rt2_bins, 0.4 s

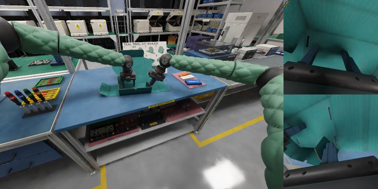R 757 -164 46, 4 45 -89, 1 -89 -45, 0. L 823 -4 16, 17 0 -99, 1 -100 0, 70. Base. Head -8 38. Camera 147 -15 456, 77 -11 -62, -14 -99 0

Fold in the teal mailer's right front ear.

0 109 156 119 118 134 130 255 128 128 128 128 128 128 93 128 128 128 128 128
